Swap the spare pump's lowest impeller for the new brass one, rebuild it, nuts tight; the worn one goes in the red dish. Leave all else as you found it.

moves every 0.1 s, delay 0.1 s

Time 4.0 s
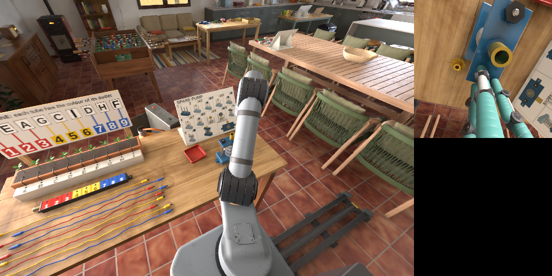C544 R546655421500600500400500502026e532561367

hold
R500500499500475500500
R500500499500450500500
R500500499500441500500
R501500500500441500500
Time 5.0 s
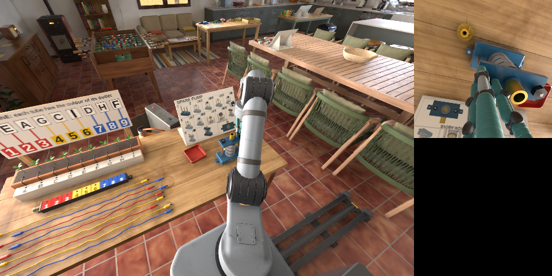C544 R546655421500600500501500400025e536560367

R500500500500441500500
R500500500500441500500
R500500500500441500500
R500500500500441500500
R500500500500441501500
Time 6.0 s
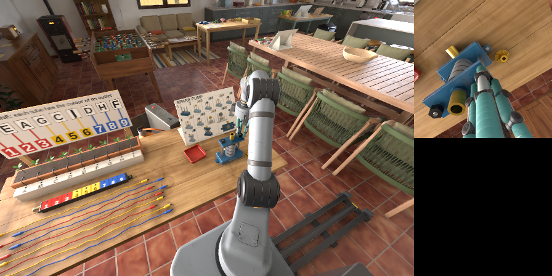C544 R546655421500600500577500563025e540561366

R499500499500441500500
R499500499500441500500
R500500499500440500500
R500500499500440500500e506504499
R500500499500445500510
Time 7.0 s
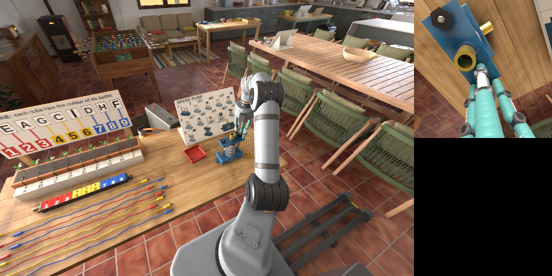C544 R546655421500600500439500579033e543562365

hold
hold
R500500500500525500500
R500500501500549500500
R500500501500558500500
R499500500500559500500
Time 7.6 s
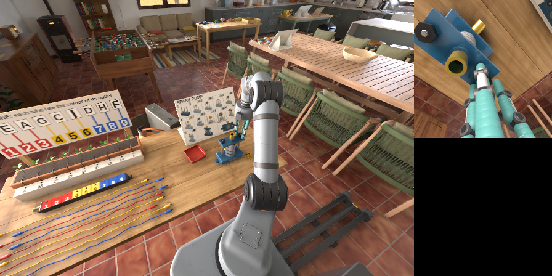C544 R546655421500600500471500596033e543562365

R500500500500559500500
R500500500500559500500
R500500500500559500500
R500500500500559500500
R500500500500559500500
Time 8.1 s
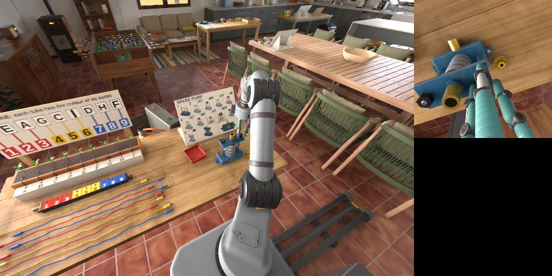C544 R546655421500600500573500568033e541561366

R500500500500559500500
R500500500500558500500
R500500500500559500500e499500501
R500500500500559500500
R500500500500559500500
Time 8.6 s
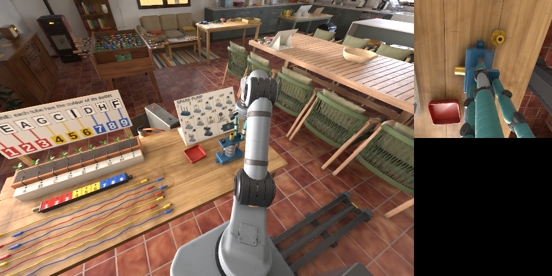C544 R546655421500600500593500464033e539560366

R499500500500559500500
R499500500500559500500
R500500500500559500500
R501500500500558500500
R500500500500558500500
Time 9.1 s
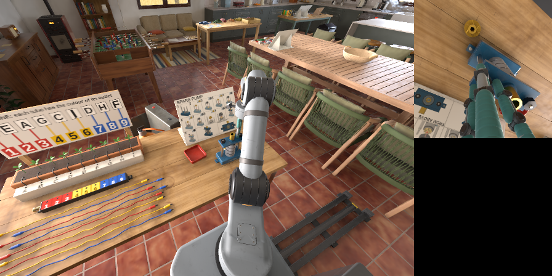C544 R546655421500600500508500400033e536560367

R500500500500559499500
R500500500500559499500
R500500500500559500500
R500500500500559500500
R500500500499555500489
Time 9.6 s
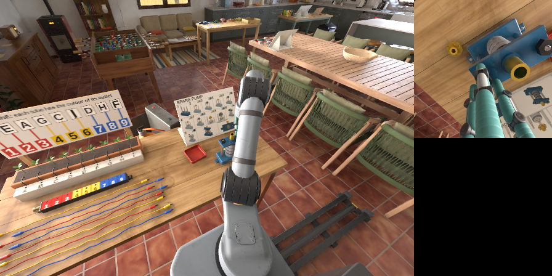C544 R546655421500600500414500449033e533560367

R500500500499536500500
R500500501500510499500
R500500501501478499500
R500500501500453500500
R500500501500442500500e509497499
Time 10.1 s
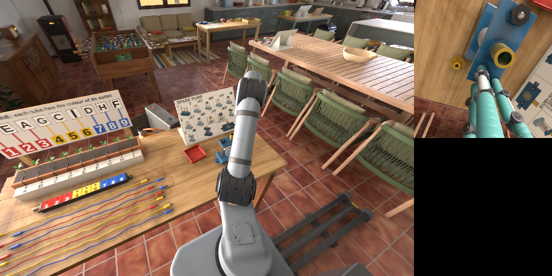C544 R546655421500600500401500487026e532561367

R500500501500440500500
R500500501500441500500
R500500501500441501500
R500500501500441501500
R500500501500441501500
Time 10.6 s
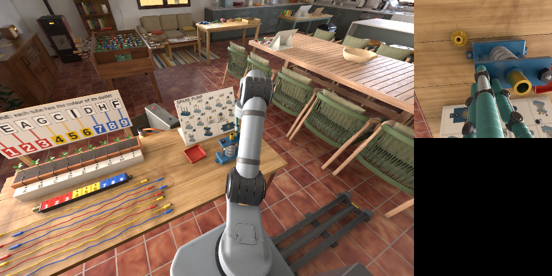C544 R546655421500600500468500405026e536560367

R500500500500441501500
R500500500500440501500
R500500500500440501500
R500500500500441501500
R500500500500441501500
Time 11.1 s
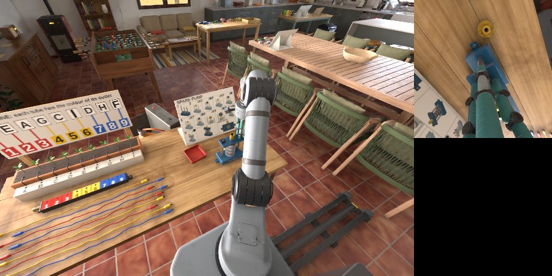C544 R546655421501600500572499430026e538560366

R500500500500441501500
R500500500500441500500
R500500500500441500500
R500500500500441500500
R500500500500441500500
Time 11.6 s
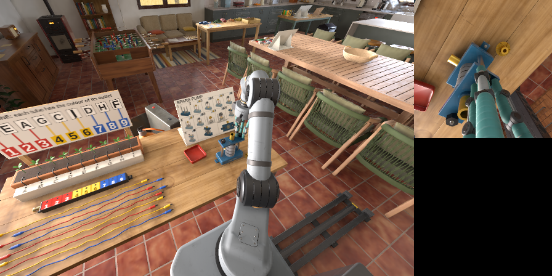C544 R546655421500600500594500534026e540561366

R500500500500441500500
R500500500500441500500
R501500500500440500500
R501500500500441500500
R501500500500441500500
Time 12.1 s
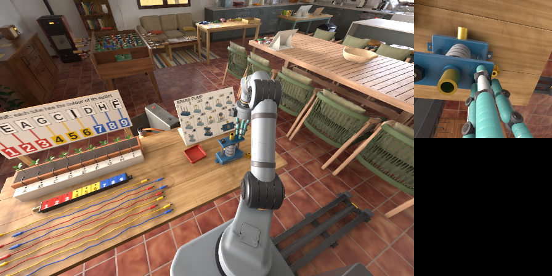C544 R546655421500600500510500600026e542561365

R501500500500445500510
R500500500500466500507
R500500500500488500500
R500500500500498500500
hold
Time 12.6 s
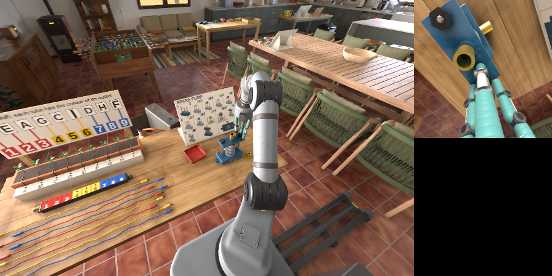C544 R546655421500600500439500579033e543562365

hold
R500500500500525500500
R500500500500550500500e501500500
R500500500500558500500
R500500500500559500500
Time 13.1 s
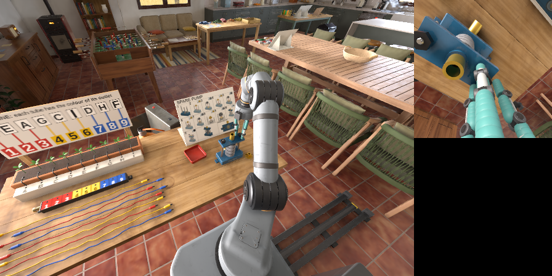C544 R546655421500600500482500598033e543562365

R499500500500559500500
R499500500500559500500
R500500500500559500500
R500500500500559500500
R500500500500559500500
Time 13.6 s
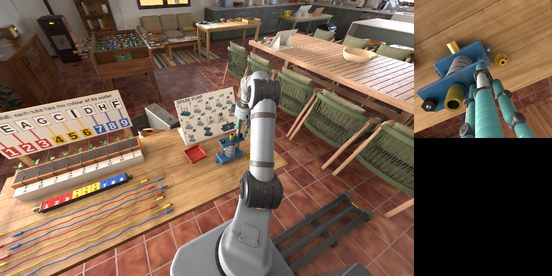C544 R546655421500600500581500559033e541561366

R500500500500559500500
R500500500500558500500
R500500500500559500500
R500500500500559500500
R500500500500559500500
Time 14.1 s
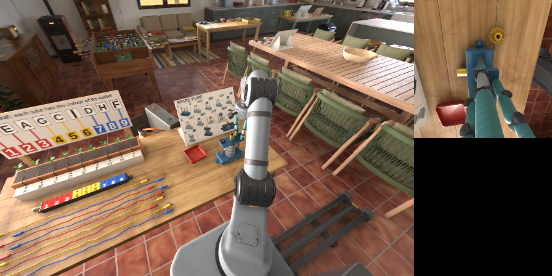C544 R546655421500600500589500454033e539560366

R500500500500559500500
R500500500500559500500
R500500500500559499500
R500500500500558499500e497501501
R500500500500558500500
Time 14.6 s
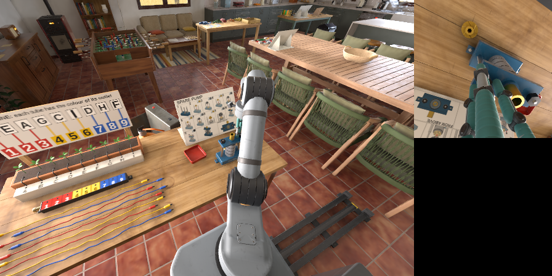C544 R546655421500600500497500400033e536560367

R501499500500559500500
R500499501500559500500
R499500501500559500500
R499501500500559500500
R500500500500555500489
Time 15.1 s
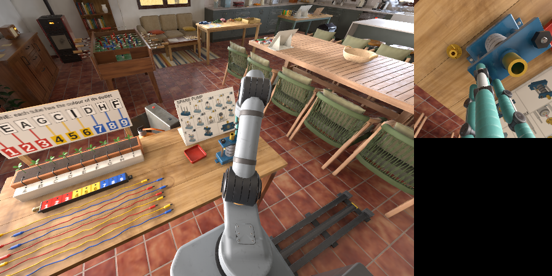C544 R546654421500600500409500459033e534560367

R500500500500536499500
R500500500499511499500
R500500500500478500500
R500500500500453500500
R500500500500442500500
